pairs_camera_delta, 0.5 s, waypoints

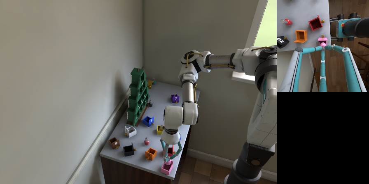R 145 321 1210, 1 77 64, 53 54 -65, 9, tips 0 -10 199, 12 7 199, -8 5 200. Base. Camera 1912, -1 -77 -64

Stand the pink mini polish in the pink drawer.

position x=-2 y=+37 z=+31 rotation rx=-0.3 ry=-0.3 rz=+0.3 grip=-9 thumb thumb_x=+0 thumb_y=+7 thumb_z=-2 index index_x=-12 index_y=-8 index_z=-5 middle middle_x=+12 middle_y=-6 middle_z=-4 | base forward=+0 left=+0 turn_left=+0.0
